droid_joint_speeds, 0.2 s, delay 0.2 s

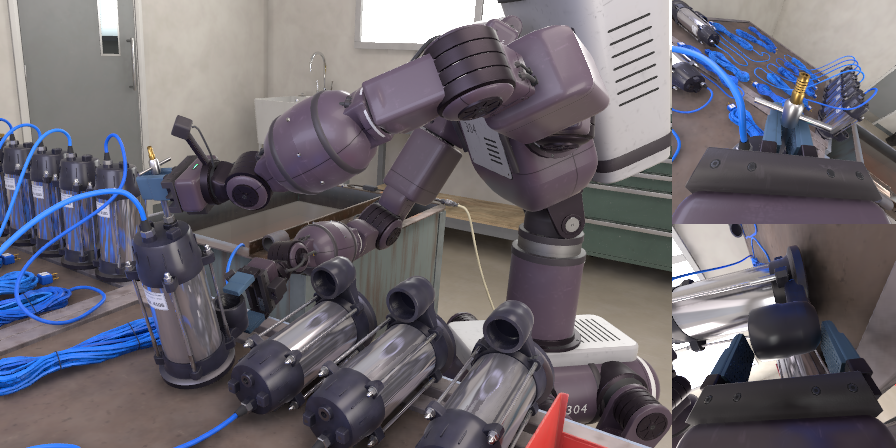R joints 53 9 -32 76 -145 25 77, 738 123 90, 61 72 -32, -22 -23 -95, 84. L joints 116 70 -113 90 -45 -27 -9, 877 241 360, 90 -42 -12, -38 -89 27, 10. Torso joints 143. Camera 768 1205 573, -19 -94 -28, -98 18 3

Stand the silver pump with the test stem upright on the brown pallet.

[-0.21, 0.16, 0.04, 0.45, -0.02, 0.20, 0.01, 0.11, 0.03, -0.02, -0.05, 0.01, -0.03, -0.11, -0.17, 0.99, -0.002]
